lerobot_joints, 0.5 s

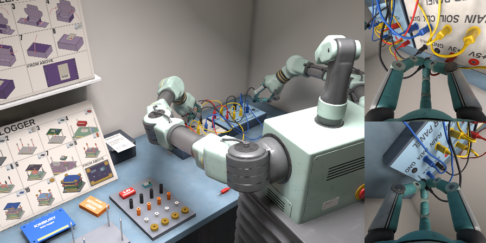R joints 84 42 -87 54 122 -58 -15, 738 -318 105, 53 38 -76, 62 44 65, 5, tips 0 -8 144, 11 4 145, -11 4 145. L joints 80 16 -78 54 110 -63 0, 721 8 106, 34 -56 -76, -52 56 -65, 4, tips 0 6 144, 11 -4 145, -11 -4 145. Torso joints 368. Base. Camera -603 701 910, 78 -38 -49, -44 -90 0
{"right_j1.pos": 83.5, "right_j2.pos": 41.7, "right_j3.pos": -87.2, "right_j4.pos": 54.3, "right_j5.pos": 121.7, "right_j6.pos": -57.7, "right_j7.pos": -15.3, "right_grip.pos": 3, "right_thumb_x.pos": 0.0, "right_thumb_y.pos": -7.6, "right_thumb_z.pos": 143.7, "right_index_x.pos": 10.8, "right_index_y.pos": 4.2, "right_index_z.pos": 144.8, "right_middle_x.pos": -11.3, "right_middle_y.pos": 4.3, "right_middle_z.pos": 144.7, "left_j1.pos": 80.0, "left_j2.pos": 15.6, "left_j3.pos": -77.8, "left_j4.pos": 54.3, "left_j5.pos": 110.3, "left_j6.pos": -63.1, "left_j7.pos": -0.4, "left_grip.pos": 3, "left_thumb_x.pos": 0.0, "left_thumb_y.pos": 6.0, "left_thumb_z.pos": 143.7, "left_index_x.pos": 11.5, "left_index_y.pos": -3.8, "left_index_z.pos": 145.0, "left_middle_x.pos": -11.3, "left_middle_y.pos": -3.8, "left_middle_z.pos": 145.3, "t1.pos": 368.1, "forward.pos": 0.0, "left.pos": 0.0, "turn_left.pos": 0.0}

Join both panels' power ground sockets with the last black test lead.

{"right_j1.pos": 81.4, "right_j2.pos": 41.0, "right_j3.pos": -87.1, "right_j4.pos": 53.6, "right_j5.pos": 120.3, "right_j6.pos": -56.0, "right_j7.pos": -16.3, "right_grip.pos": 0, "right_thumb_x.pos": 0.0, "right_thumb_y.pos": -7.2, "right_thumb_z.pos": 143.1, "right_index_x.pos": -8.2, "right_index_y.pos": 1.4, "right_index_z.pos": 133.8, "right_middle_x.pos": 7.6, "right_middle_y.pos": 1.4, "right_middle_z.pos": 134.0, "left_j1.pos": 78.0, "left_j2.pos": 14.5, "left_j3.pos": -77.5, "left_j4.pos": 51.9, "left_j5.pos": 109.6, "left_j6.pos": -62.2, "left_j7.pos": -2.7, "left_grip.pos": 0, "left_thumb_x.pos": 0.0, "left_thumb_y.pos": -0.3, "left_thumb_z.pos": 140.2, "left_index_x.pos": -3.7, "left_index_y.pos": 2.2, "left_index_z.pos": 136.7, "left_middle_x.pos": 4.0, "left_middle_y.pos": 2.2, "left_middle_z.pos": 136.9, "t1.pos": 368.0, "forward.pos": 0.0, "left.pos": 0.0, "turn_left.pos": 0.0}
